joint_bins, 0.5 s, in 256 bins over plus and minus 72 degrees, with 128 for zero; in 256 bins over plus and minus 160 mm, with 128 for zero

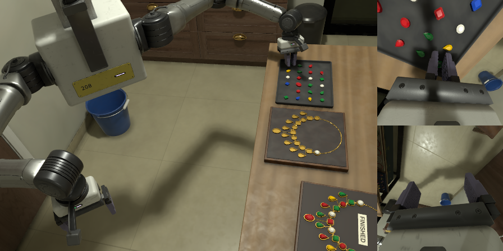R joints 96 28 -80 79 -87 103 -128, 603 -151 1054, 0 0 -100, 0 -100 0, 94. L joints 100 125 -110 92 96 -68 -52, 157 735 835, 25 -8 -96, -30 -95 0, 13. Torso joints 255. Camera 1068 -1 1742, -65 18 -74, 40 91 -13

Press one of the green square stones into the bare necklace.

128 128 128 128 128 128 128 255 125 117 135 134 132 119 114 1 128
